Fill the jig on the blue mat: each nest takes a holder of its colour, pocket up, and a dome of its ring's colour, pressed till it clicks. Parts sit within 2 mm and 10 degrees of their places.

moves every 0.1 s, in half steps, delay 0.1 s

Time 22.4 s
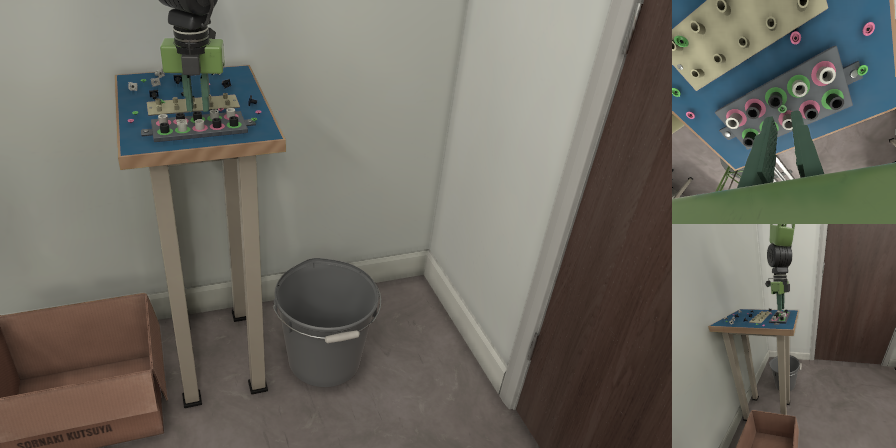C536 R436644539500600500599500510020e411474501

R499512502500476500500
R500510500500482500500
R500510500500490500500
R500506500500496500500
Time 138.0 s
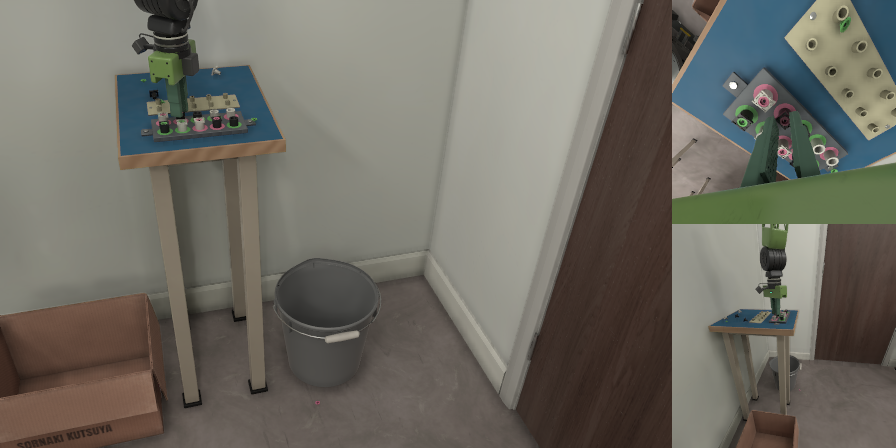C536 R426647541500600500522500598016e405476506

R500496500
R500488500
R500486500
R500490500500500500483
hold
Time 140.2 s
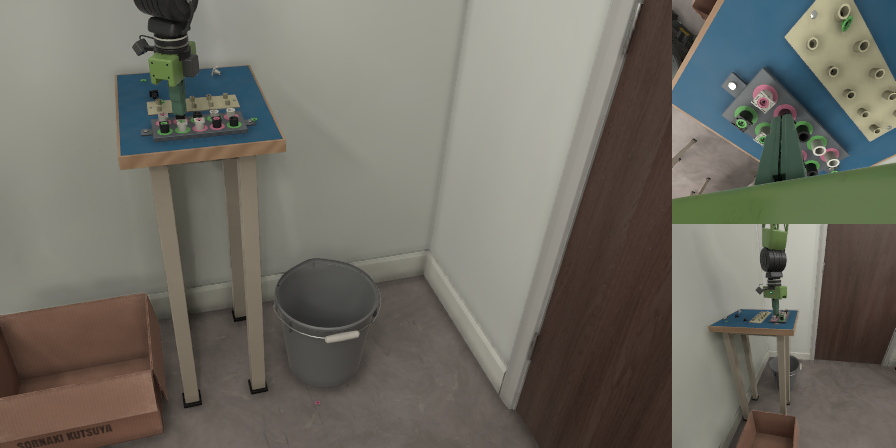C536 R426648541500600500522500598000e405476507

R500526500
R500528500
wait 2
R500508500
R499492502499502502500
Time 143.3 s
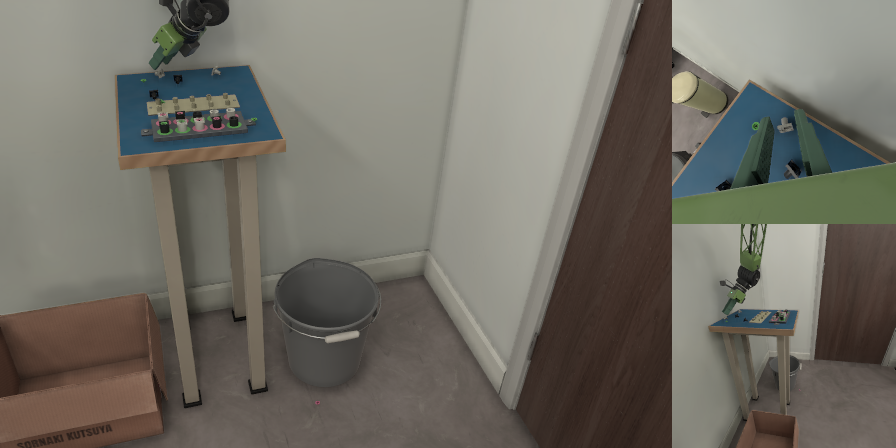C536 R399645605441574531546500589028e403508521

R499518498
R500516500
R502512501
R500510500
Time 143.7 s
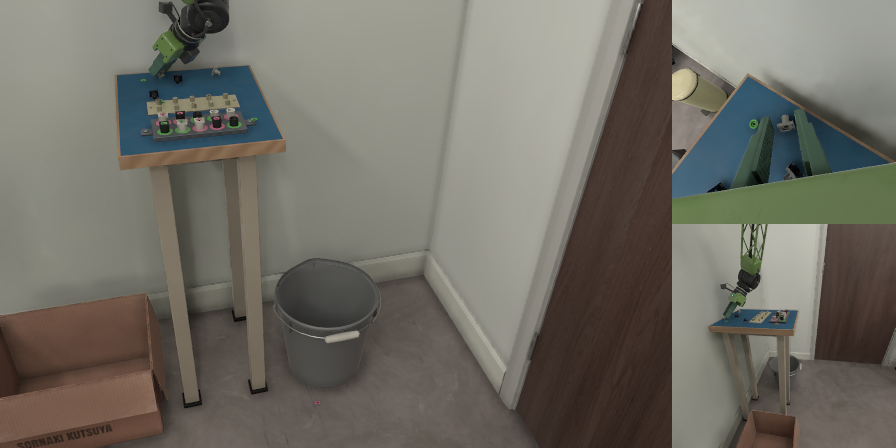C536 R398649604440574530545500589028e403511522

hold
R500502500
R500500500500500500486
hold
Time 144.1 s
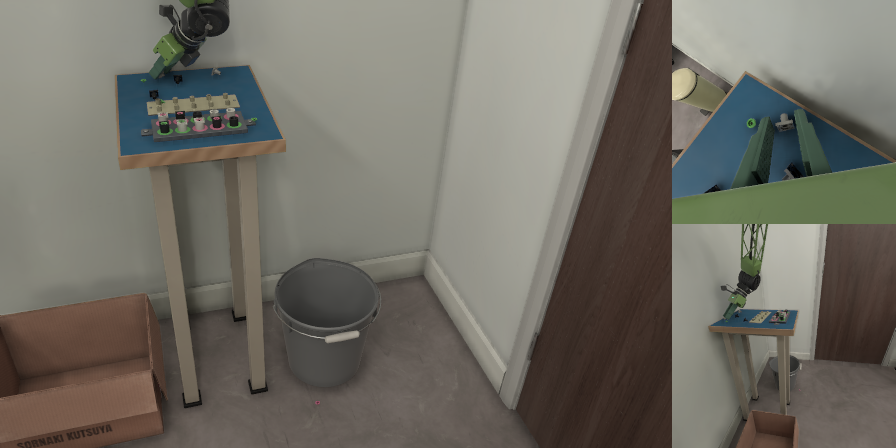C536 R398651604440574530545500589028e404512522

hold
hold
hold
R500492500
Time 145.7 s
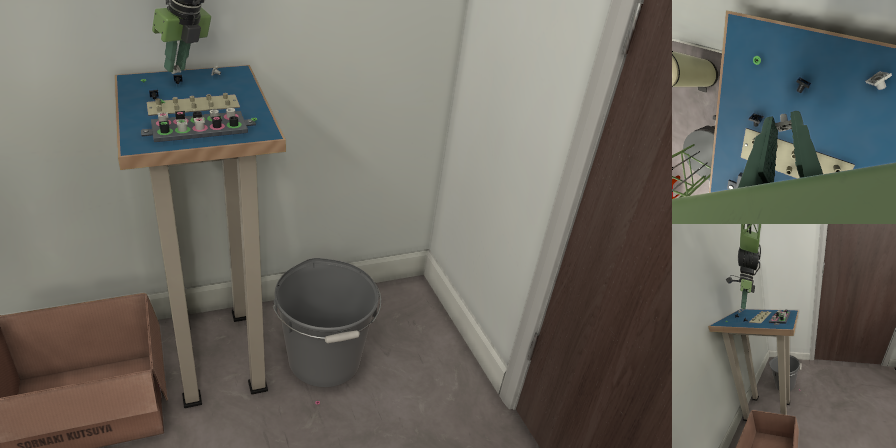C536 R415641583474596508570513570019e399489516

R554496431475516478500
R555500429475518478500
R555502429473518477500
R550502431473516479500
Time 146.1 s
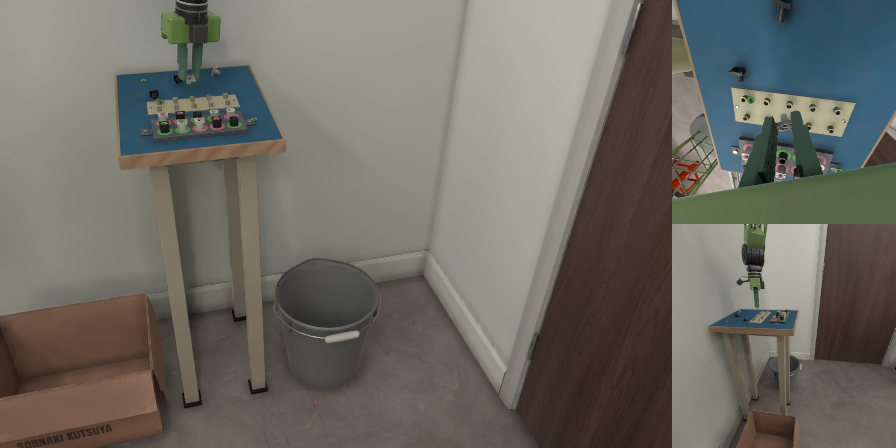C536 R427640567490599492581512558019e401484513

R546502436473516479500
R544504442473518477500
R539506447473518477500
R535508454475516480500
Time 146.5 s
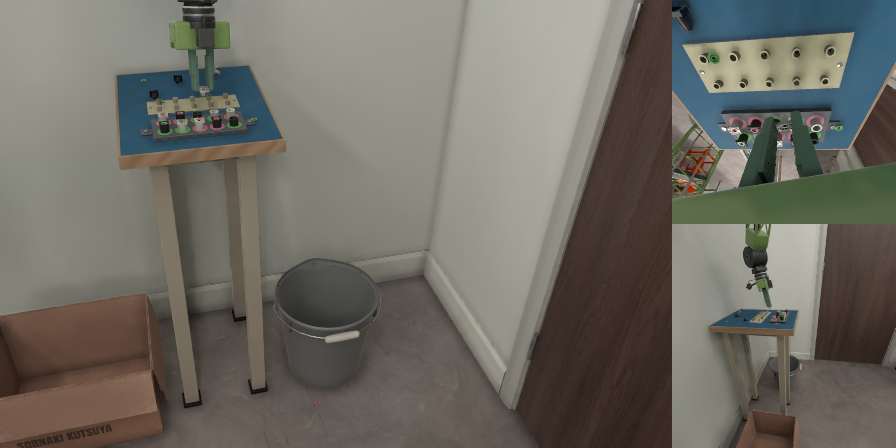C536 R437641554503596474589509544019e403485512

R530508461475516480500
R521508471477514481500
R511508483482512484500
R505506491486508490500
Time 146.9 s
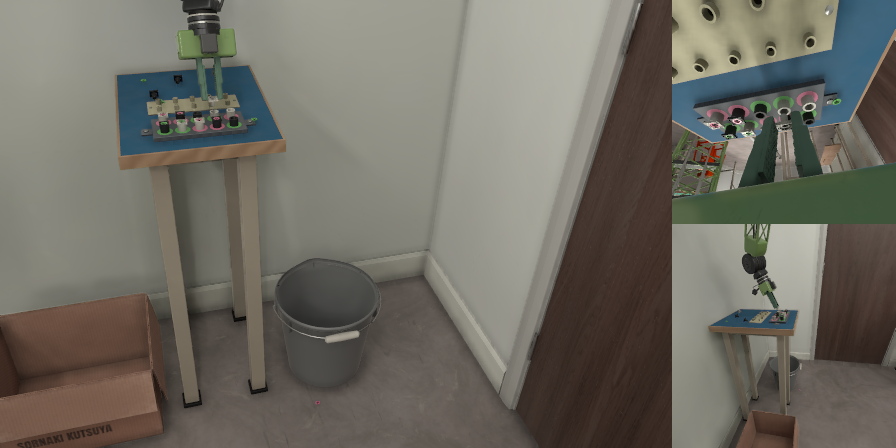C536 R442642547512589457594503533019e403491515

R502506494492504493500
hold
R500502500
hold
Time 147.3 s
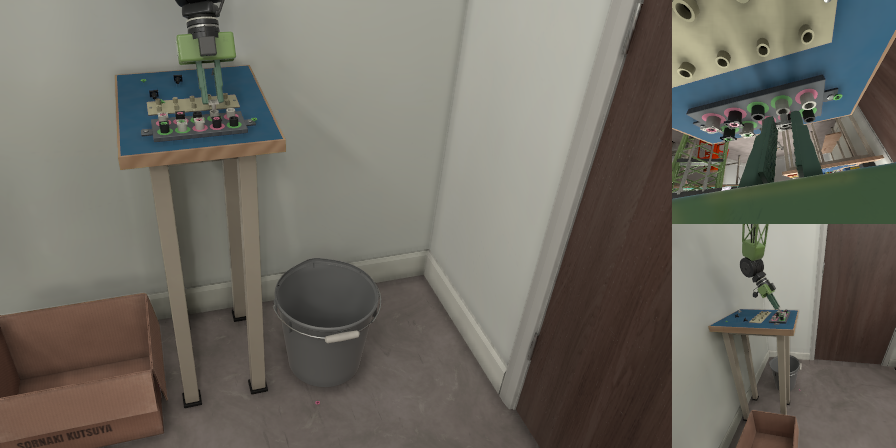C536 R443643546515586452595500530019e402494517

hold
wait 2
R500504500
R500508500
R500512500
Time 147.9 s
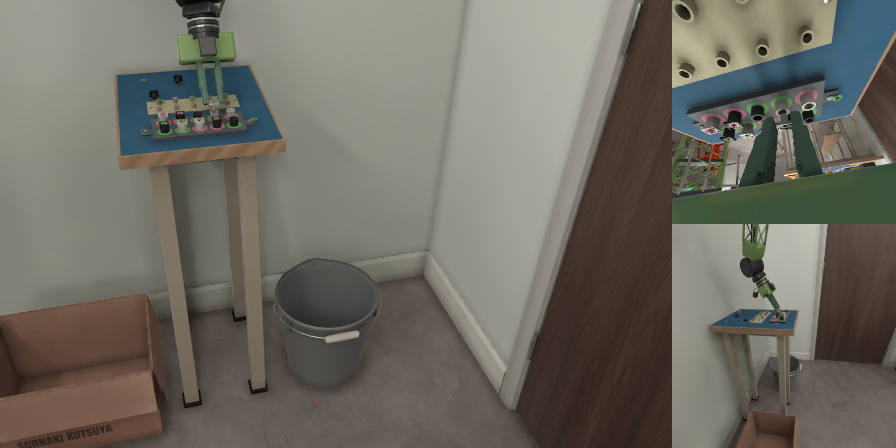C536 R443644546515587452595500530019e402495517

R500512500
R501512498
R500512500
R500512500
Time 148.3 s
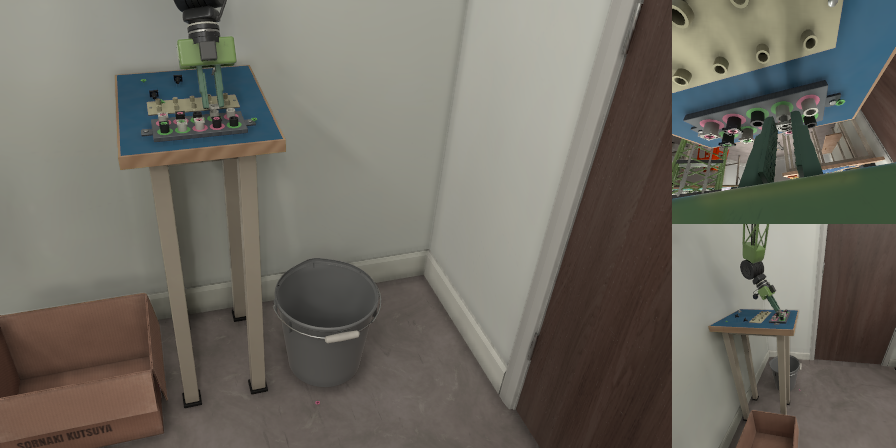C536 R443646546515587452595500530019e403497518

R500510500500500500510
R500506500500500500504
hold
hold
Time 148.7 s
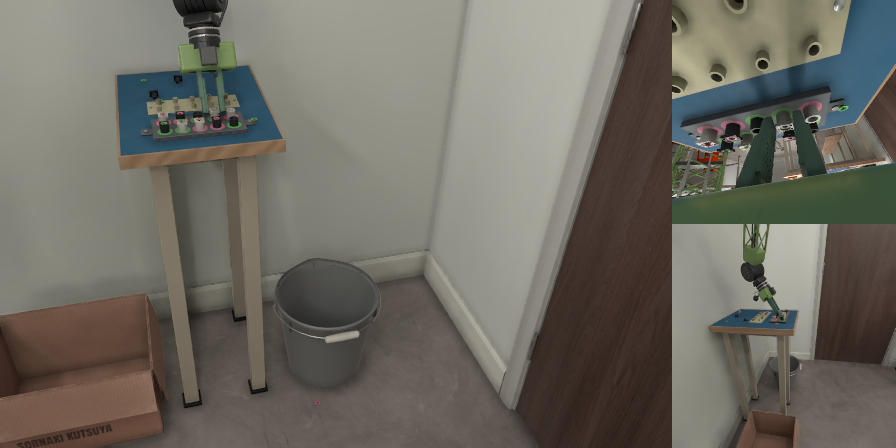C536 R443648546515587452595500530023e403498518

hold
hold
R500482500
R500466500500502500500
R500468500505510497500
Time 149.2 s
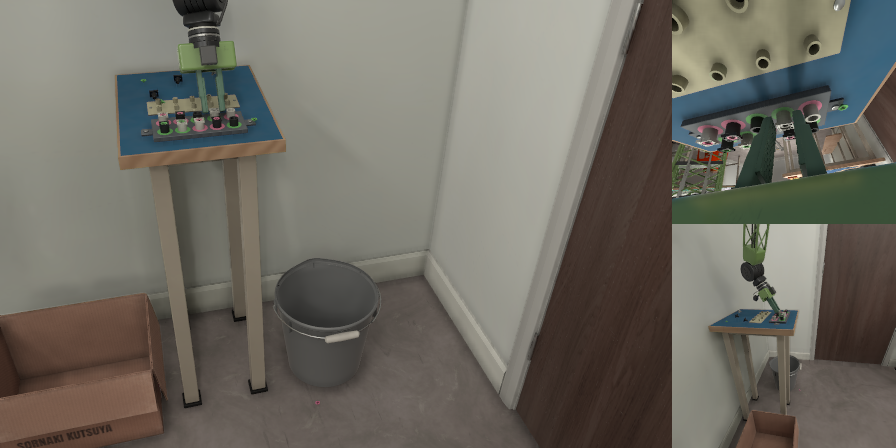C536 R443647546515586452595500530023e403497518

R504484501507520496500
R508490500509530497500
R510490501512534495497
R512490501512534493500
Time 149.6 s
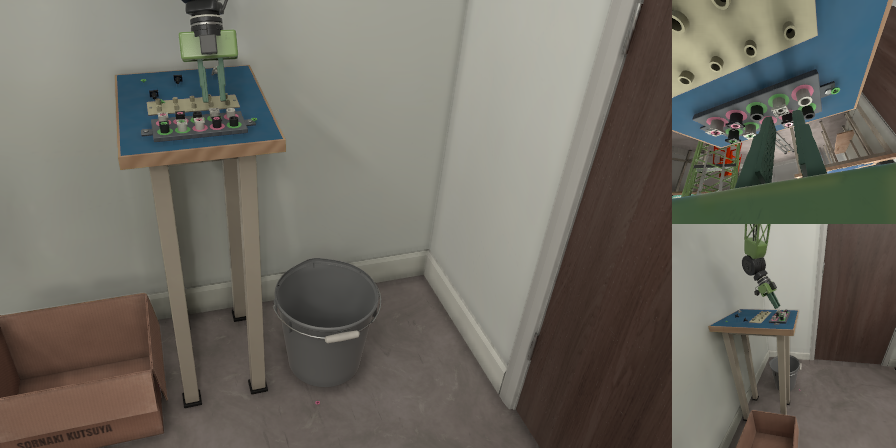C536 R443642546512588454598497520023e404493515

R516494503512534493500
R518496501514534496500
R520496502514534496500
R522498502514534494500
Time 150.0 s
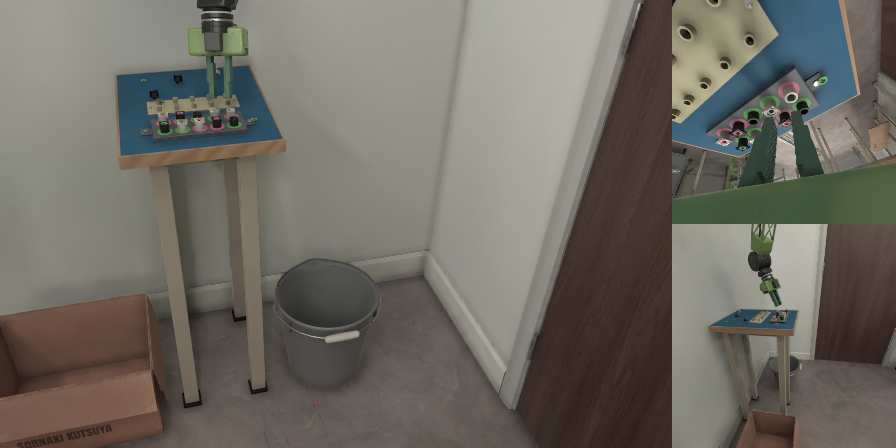C536 R447640546503592462599492489020e409490511

R522500502512534493500
R524500503512534495500
R524502503514534496500
R525506501514534494500
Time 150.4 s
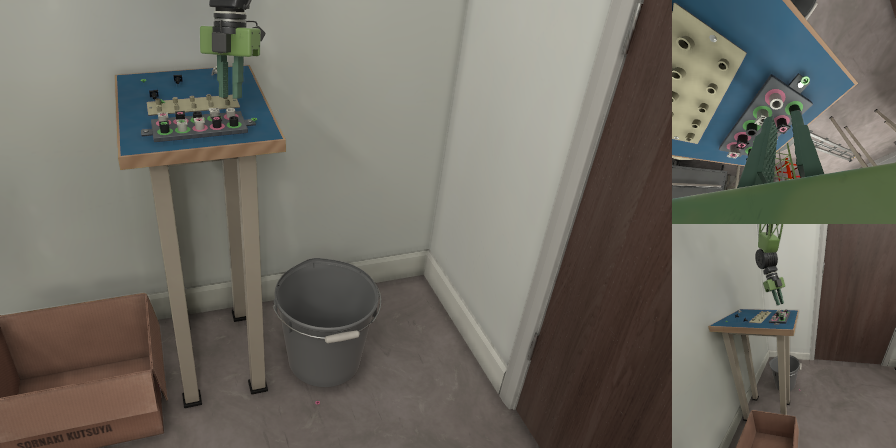C536 R452640547499595470592490463020e414488507

R524506503512534493500
R524508503512536493500
R522510502514534496500
R518510501514534496500
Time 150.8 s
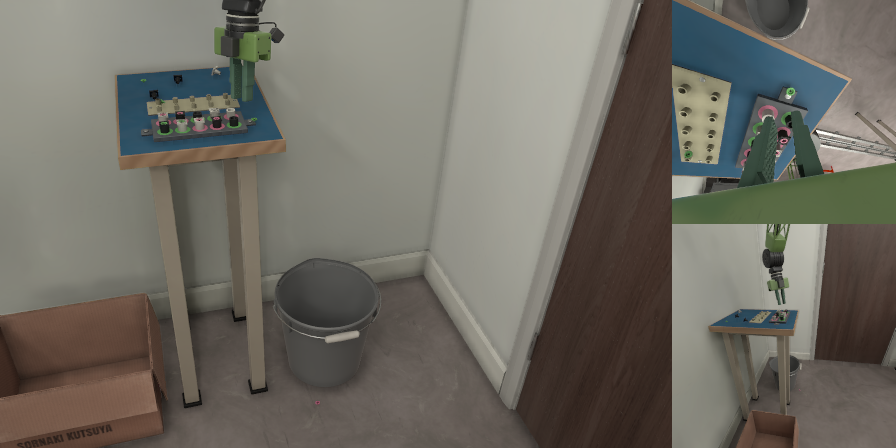C536 R457642547497598481579491439020e419487503

R518512501512534493500
R516516503512534493500
R514516502512534493500
R510516501512530495500
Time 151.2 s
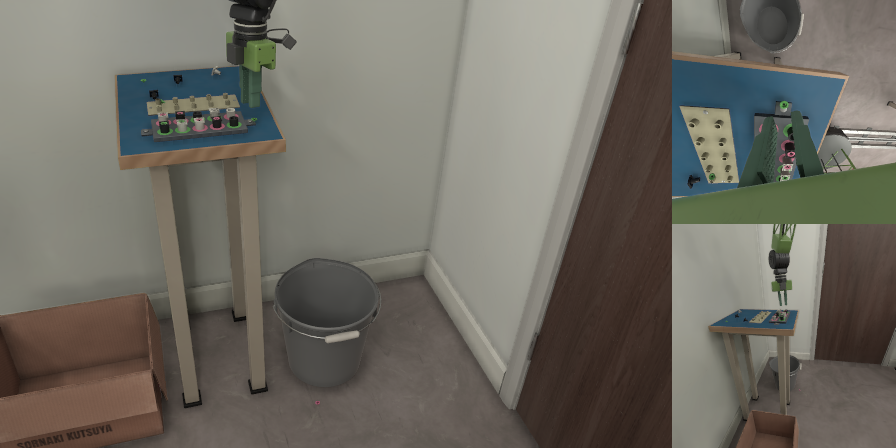C536 R461644548497600491560495420020e423487500

R506514502509524497500
R503514503507518498500
R502510501505510497500
R501506498502504499500
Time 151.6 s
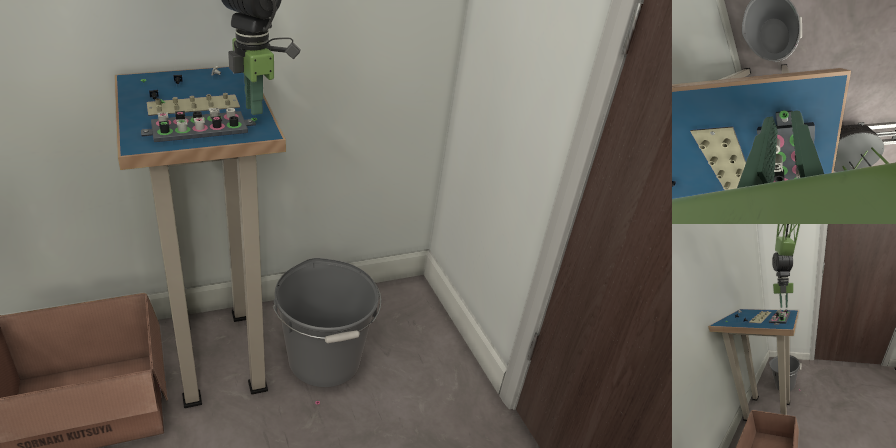C536 R463648548499600499543499410020e425487499

hold
hold
hold
R500504500
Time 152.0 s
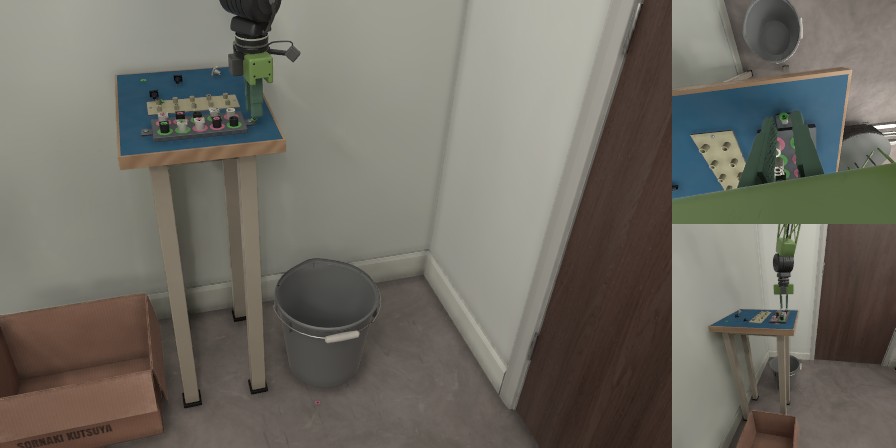C536 R463648548500600500542500409020e425488499

R500510500
R498514499
R498514499
R500512500
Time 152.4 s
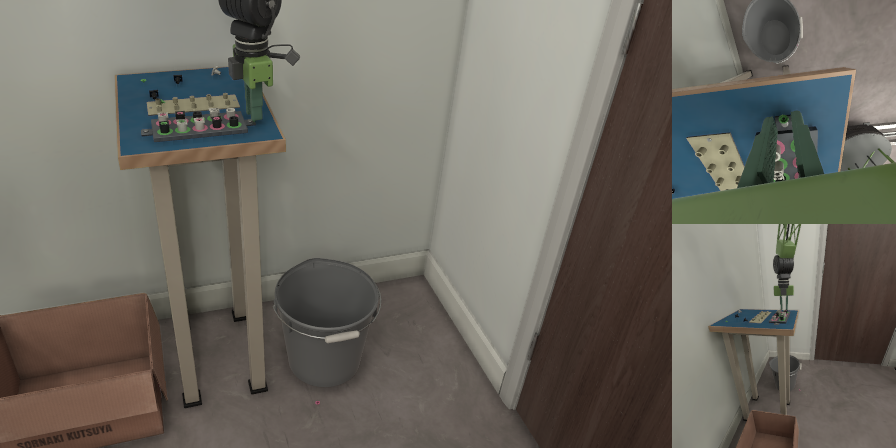C536 R463651548500600500542500409020e425489500

R502510501
R500506500
R500504500
R500502500500500500490
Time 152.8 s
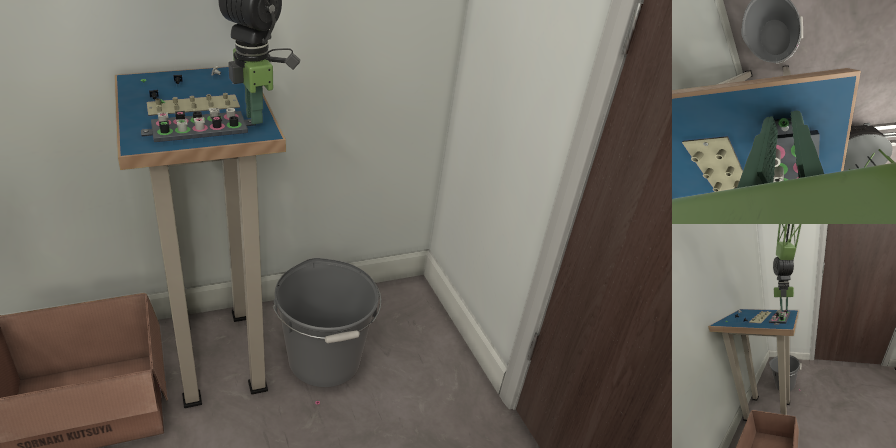C536 R463652548500600500542500409020e426491500

hold
hold
hold
R500498500
R500488500
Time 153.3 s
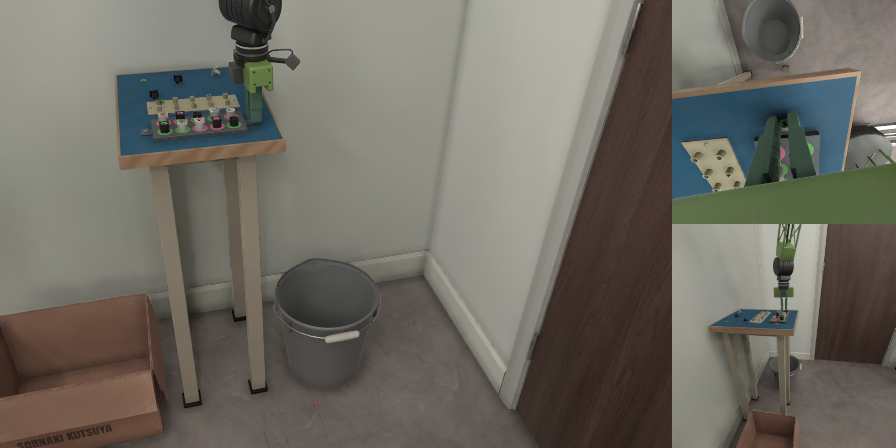C536 R463653548500600500542500409012e426491500

R498474499500502500500
R496468501500510500500
R494468500500520500500
R485470500500528500500
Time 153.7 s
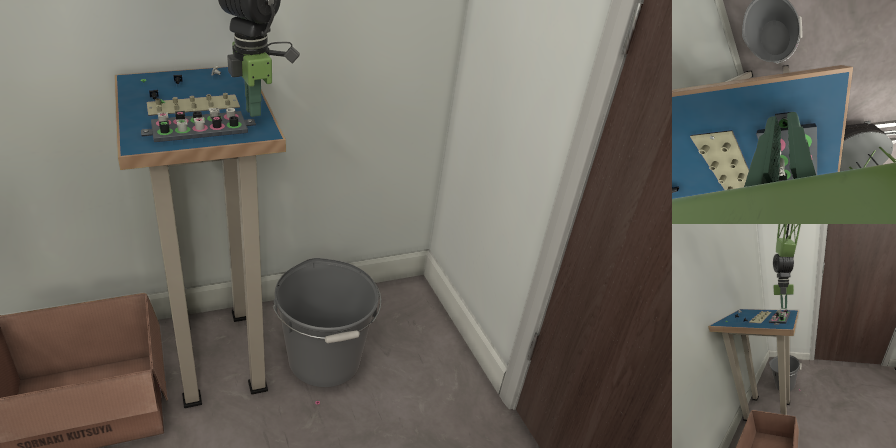C536 R462648548500600500539500408012e425487499

R477472499500534500500
R469476499500536500500
R465482498500538500500
R461488497500538500500
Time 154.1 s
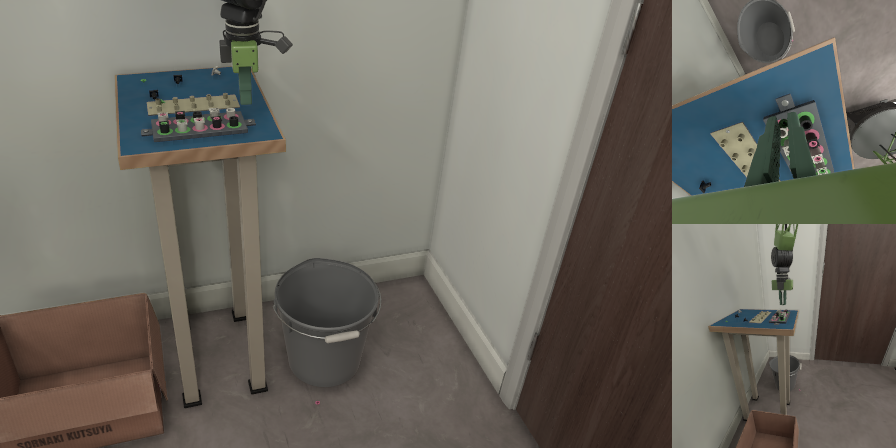C536 R459643548500600500519500402012e421481499

R461494497500536500500
R463498497500536500500
R463502497498536499500
R467506499500536500500
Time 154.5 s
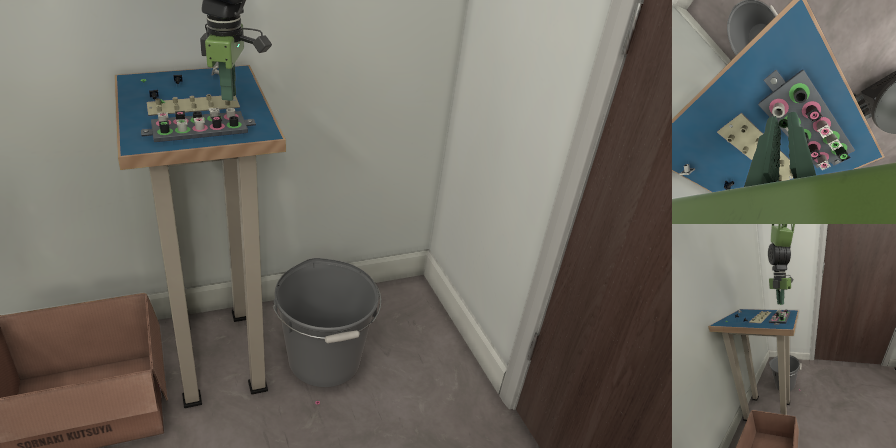C536 R450640547500600500487500401012e416477500

R471510500500536500500
R480512498500532500500
R488512499500524500500
R494510498500516500500
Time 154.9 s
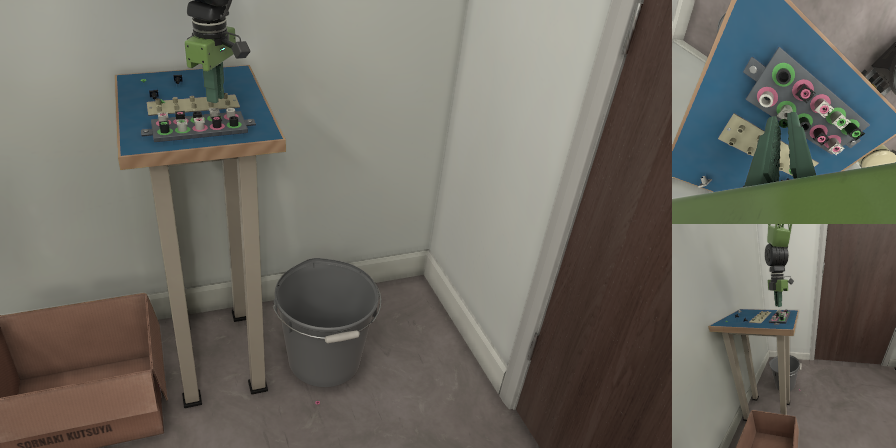C536 R443642547500600500461500408012e413477502

R498508499500510500500
R498506501
R500504500499502502500
R500504500
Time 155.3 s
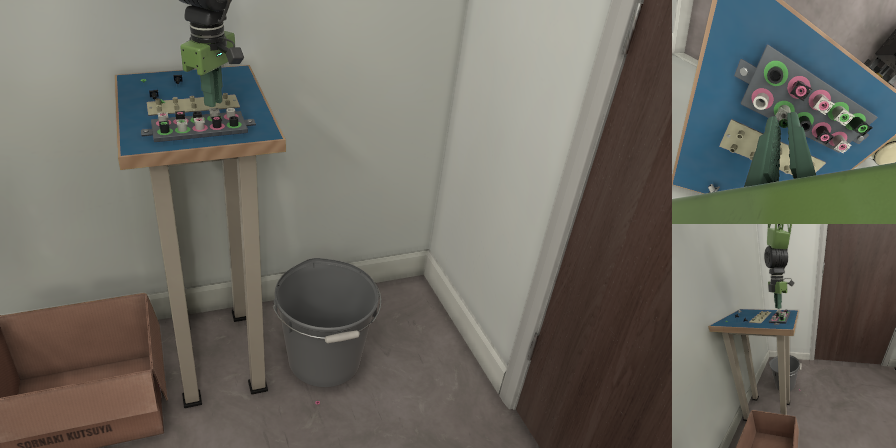C536 R442644547500600500453500412012e413478503

R500502500500500500500
hold
R500500500
hold
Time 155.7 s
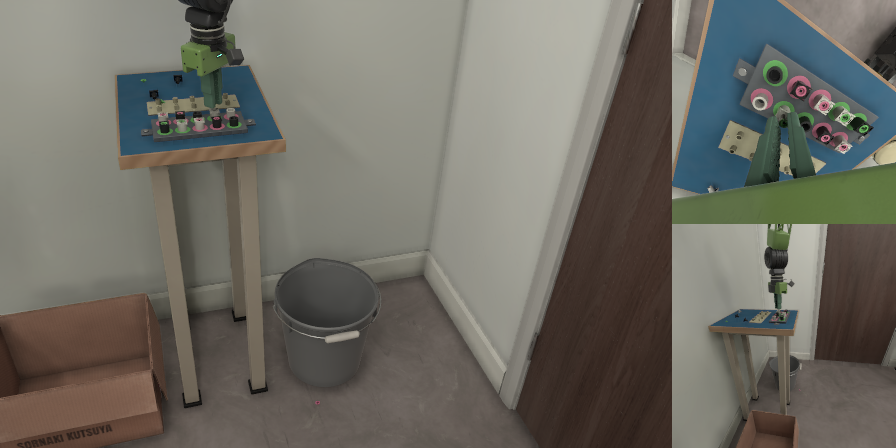C536 R442644547500600500453500412012e413478503

hold
hold
R500506500
R502510501
R502512501
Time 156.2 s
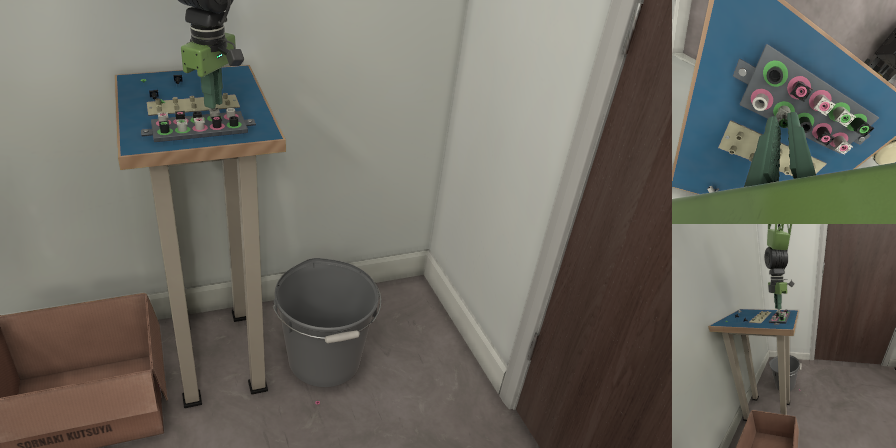C536 R442645547500600500453500412012e413479503

R500510500
R500508500
R500504500
R500502500500500500497
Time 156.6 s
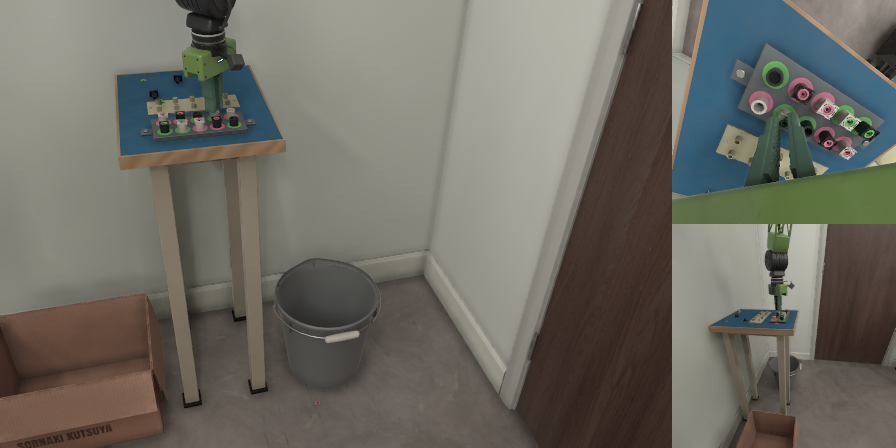C536 R443647547500600500453500412012e414481504

hold
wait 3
R498502499
hold
R498502499
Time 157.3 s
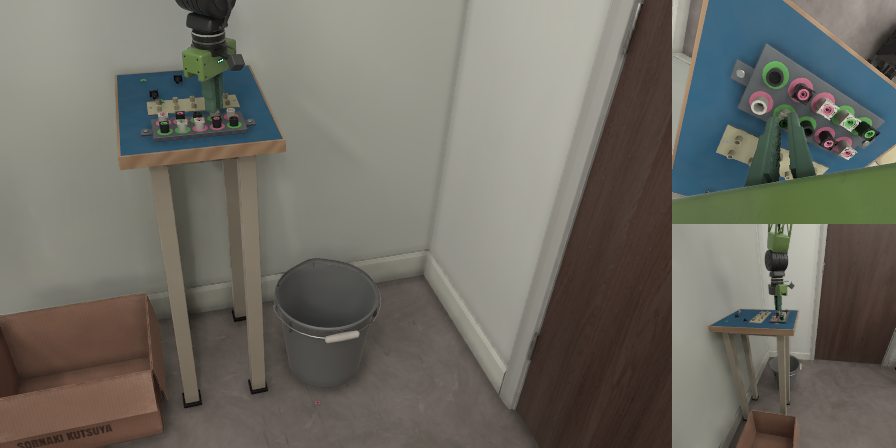C536 R443647547500600500453500412011e414481504

hold
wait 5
R500502500500500500506
hold
hold
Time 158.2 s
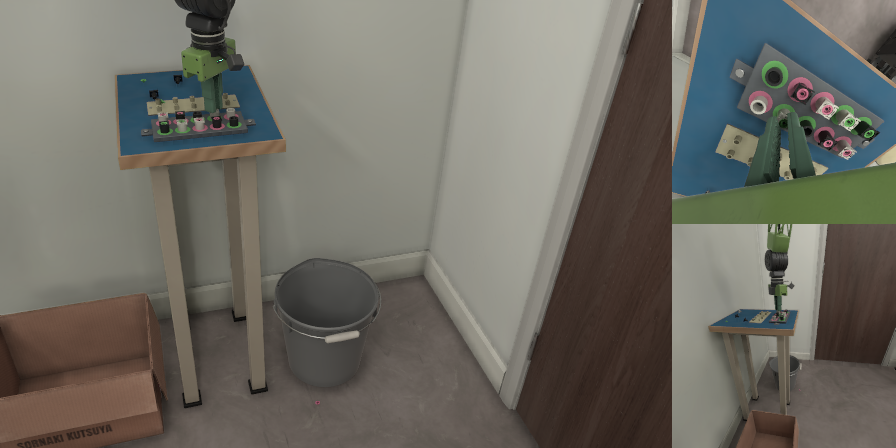C536 R442647547500600500453500412013e414481504

hold
R500500500
R500494500
R500488500
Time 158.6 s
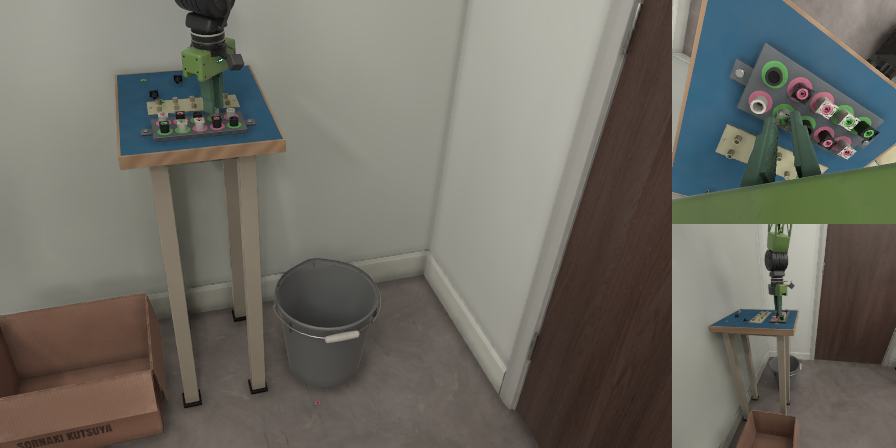C536 R442647547500600500453500412017e414480504

R500486500
R500490500500500500483
R500498500
R500504500
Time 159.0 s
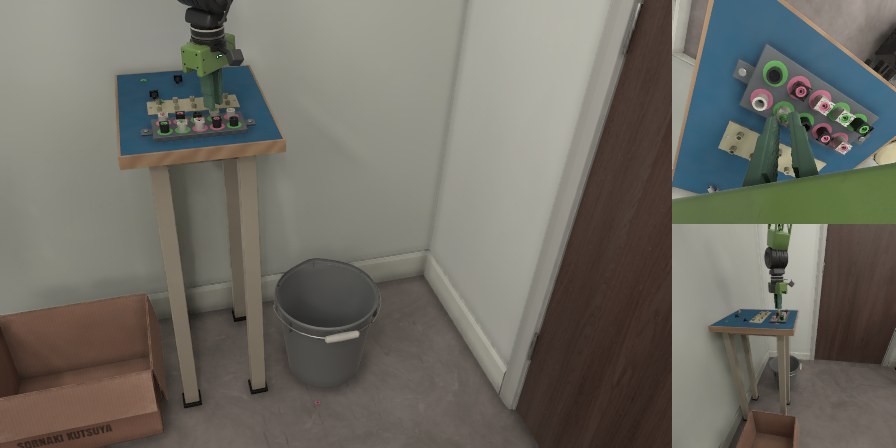C536 R442645547500600500453500412009e413479503

R500506500
R500506500
R500506500
R500506500
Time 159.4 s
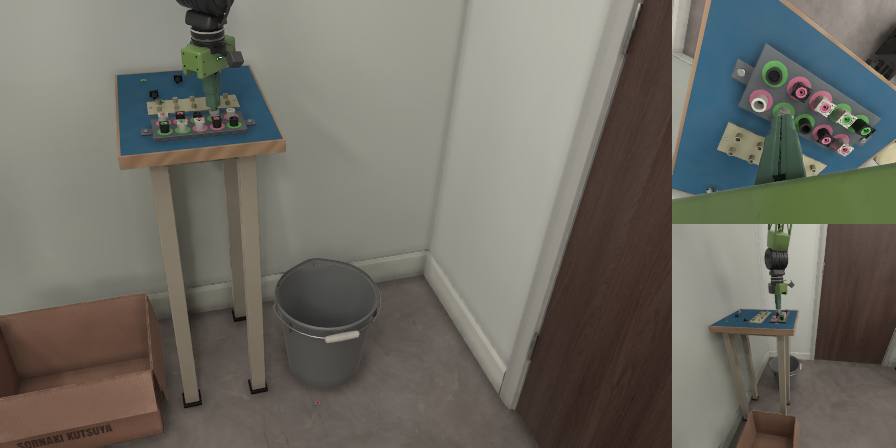C536 R442646547500600500453500412000e413479503

R500506500
R500506500
R500506500
R500504500
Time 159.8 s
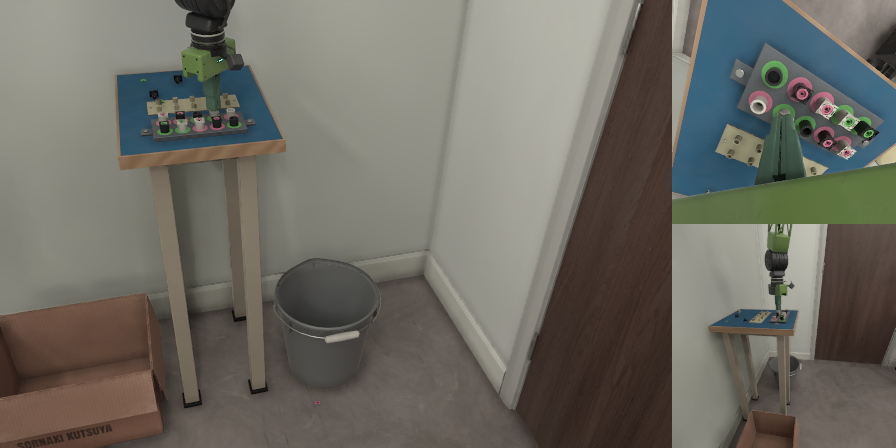C536 R442647547500600500453500412000e414480504

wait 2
R498504501
R495504503
R500504500
R505504497
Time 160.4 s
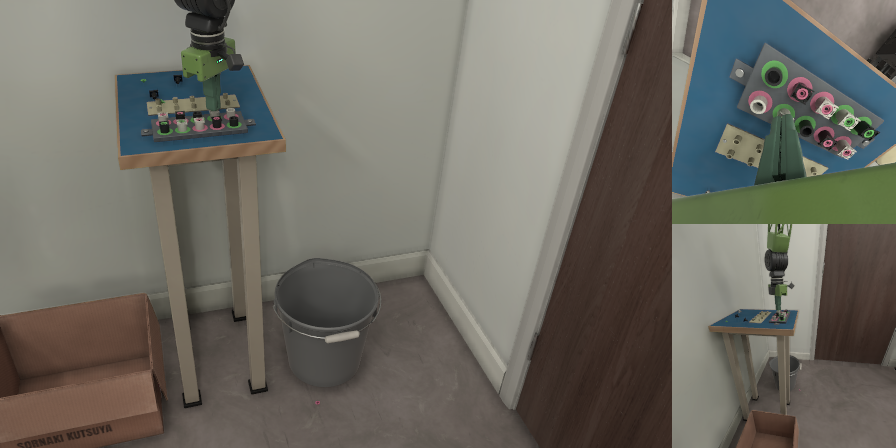C536 R442647547500600500453500412000e413481504

hold
R500504500
R499504504
R501504504
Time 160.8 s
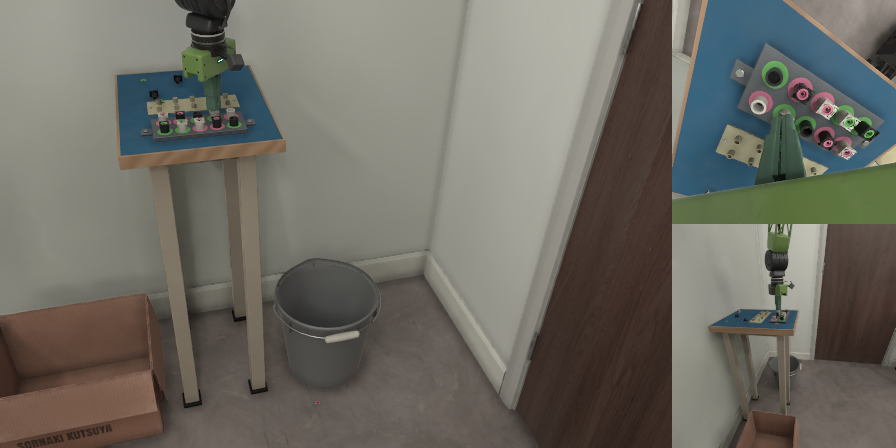C536 R443647547500600500453500412000e414481504

R498504499
R495504494
R497504495
R500504500
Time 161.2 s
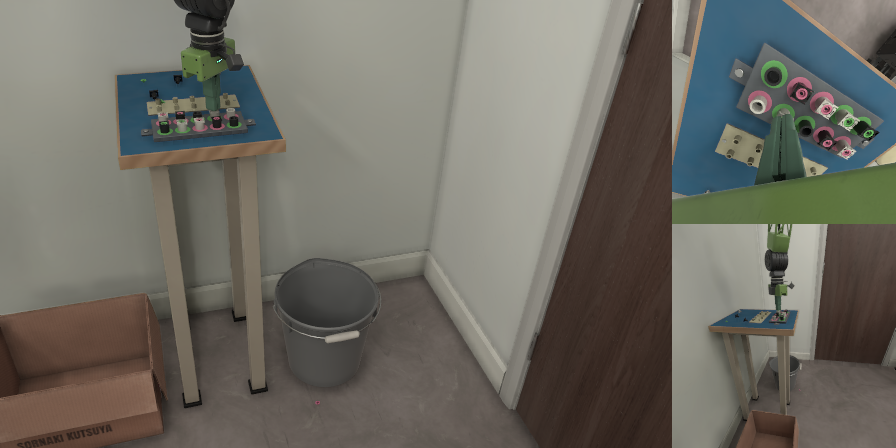C536 R442647547500600500453500412000e413480504

R501504502
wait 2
R501504504
R500504506
R500504500
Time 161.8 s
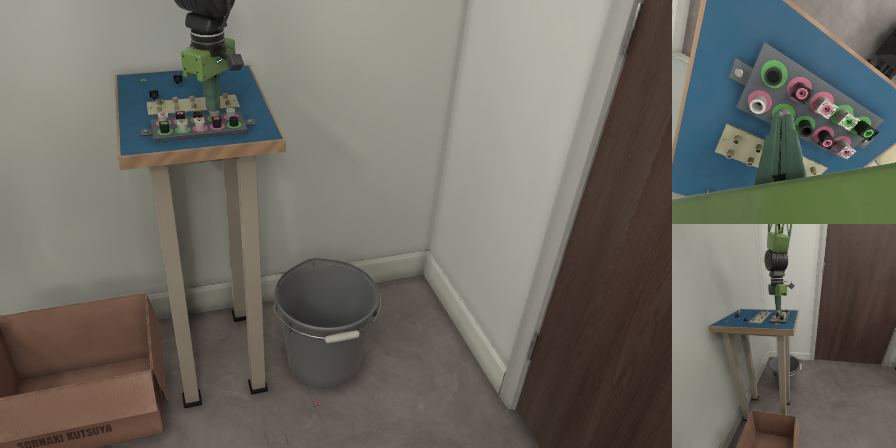C536 R442647547500600500453500412000e413481504

R502504492
hold
R500504500
R503504505
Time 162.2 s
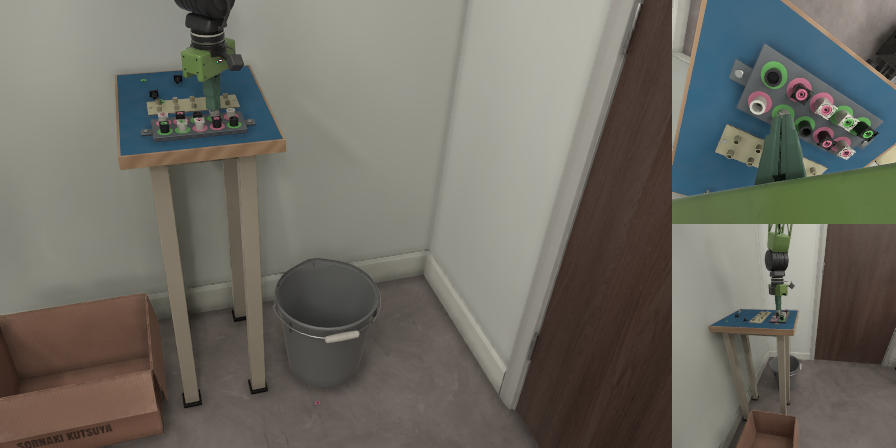C536 R442647546500600500453500412000e414480504

R505504504
R498504499
R490504497
R494504498
